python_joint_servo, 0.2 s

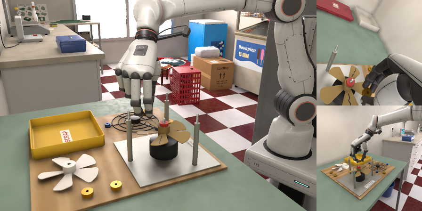R joints 39 11 87 12 86 -103, 564 -237 964, -1 1 -100, 86 52 0, 16, tips 22 49 175, 34 86 177, 8 86 177, -14 61 79, -31 59 72. Torso joints 316. Base. Camera 1065 313 1272, -65 -66 -37, -71 70 0
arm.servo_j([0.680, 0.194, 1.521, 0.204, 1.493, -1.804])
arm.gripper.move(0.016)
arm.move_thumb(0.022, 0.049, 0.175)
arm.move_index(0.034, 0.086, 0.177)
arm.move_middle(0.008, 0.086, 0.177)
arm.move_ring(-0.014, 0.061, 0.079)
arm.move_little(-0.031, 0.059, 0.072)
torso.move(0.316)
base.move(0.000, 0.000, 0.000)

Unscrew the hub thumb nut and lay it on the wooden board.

arm.servo_j([0.698, 0.175, 1.605, 0.272, 1.228, -1.540])
arm.gripper.move(0.001)
arm.move_thumb(0.023, 0.075, 0.166)
arm.move_index(0.032, 0.073, 0.173)
arm.move_middle(0.008, 0.071, 0.171)
arm.move_ring(-0.015, 0.060, 0.080)
arm.move_little(-0.030, 0.059, 0.072)
